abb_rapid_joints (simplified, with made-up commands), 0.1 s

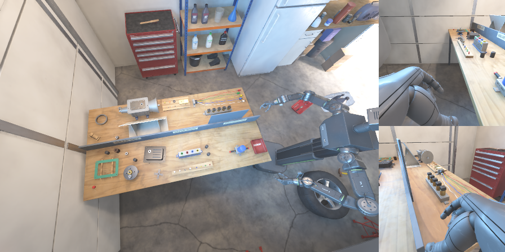R joints 17 52 -23 109 45 -48 67, 551 -239 191, 23 60 -77, 93 -36 0, 30, tips 13 10 104, 12 69 105, 5 36 62, -8 34 55, -18 33 50. L joints 15 103 -57 127 -9 -28 160, 420 397 190, 42 -48 -77, -74 -67 1, 30, tips 13 -10 105, 12 -68 106, 5 -36 62, -8 -34 55, -18 -33 50. Torso joints 850. Base. Camera 1215 613 1447, 4 -37 -93, -98 -21 4
T_ROB_R: MoveAbsJ [16.6,52.3,-23.2,109.0,44.6,-47.7,67.5], v10, fine, tool0;
T_ROB_R: g_MoveTo 30.0;
T_ROB_R: Set_thumb [12.7,9.9,104.3];
T_ROB_R: Set_index [12.3,68.8,105.1];
T_ROB_R: Set_middle [5.4,36.3,62.4];
T_ROB_R: Set_ring [-8.2,33.8,55.4];
T_ROB_R: Set_little [-18.2,32.8,50.1];
T_ROB_L: MoveAbsJ [15.4,103.1,-57.4,126.5,-8.9,-27.7,159.8], v10, fine, tool0;
T_ROB_L: g_MoveTo 29.5;
T_ROB_L: Set_thumb [12.7,-10.2,104.5];
T_ROB_L: Set_index [12.4,-68.3,105.7];
T_ROB_L: Set_middle [5.5,-36.3,62.5];
T_ROB_L: Set_ring [-7.9,-34.1,54.8];
T_ROB_L: Set_little [-17.9,-32.9,49.8];
Set_torso [849.7];
Set_base [0.0,0.0,0.0];

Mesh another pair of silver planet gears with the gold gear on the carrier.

T_ROB_R: MoveAbsJ [16.6,52.4,-23.1,108.6,45.0,-47.4,67.2], v100, fine, tool0;
T_ROB_R: g_MoveTo 29.9;
T_ROB_R: Set_thumb [12.3,9.6,104.0];
T_ROB_R: Set_index [12.3,68.2,104.8];
T_ROB_R: Set_middle [5.4,36.3,62.5];
T_ROB_R: Set_little [-18.1,32.8,50.2];
T_ROB_L: MoveAbsJ [15.1,103.0,-57.0,126.8,-8.3,-28.2,159.2], v100, fine, tool0;
T_ROB_L: Set_thumb [13.0,-10.3,104.5];
T_ROB_L: Set_index [13.1,-68.5,105.7];
T_ROB_L: Set_middle [5.5,-36.3,62.6];
T_ROB_L: Set_ring [-8.0,-34.2,54.5];
T_ROB_L: Set_little [-17.7,-33.0,49.3];
Set_base [5.3,-20.7,0.6];
